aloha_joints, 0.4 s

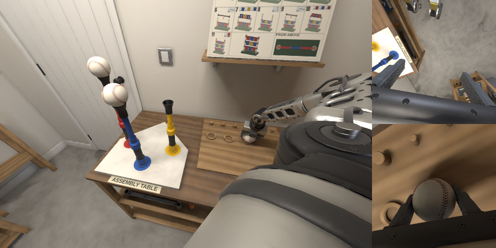R joints 76 97 -125 77 -97 32 61, 223 -690 47, 11 -29 -95, -94 -35 0, 72. L joints 160 40 -112 100 -35 107 -122, 293 177 570, 0 0 -100, 0 100 0, 110. Torso joints 483. Base. Head -43 40. Camera 102 -58 586, 56 -52 -64, -68 -73 0
[2.787, 0.705, -1.957, 1.753, -0.613, 1.871, -2.125, 1.00, 1.325, 1.691, -2.173, 1.350, -1.691, 0.561, 1.058, 0.65, 0.483, 0.000, 0.000, 0.000, -0.751, 0.699]

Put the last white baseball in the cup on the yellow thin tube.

[2.787, 0.705, -1.957, 1.753, -0.614, 1.870, -2.126, 1.00, 1.351, 1.799, -2.031, 1.440, -1.743, 0.715, 1.015, 0.56, 0.483, 0.000, 0.000, 0.000, -0.749, 0.699]
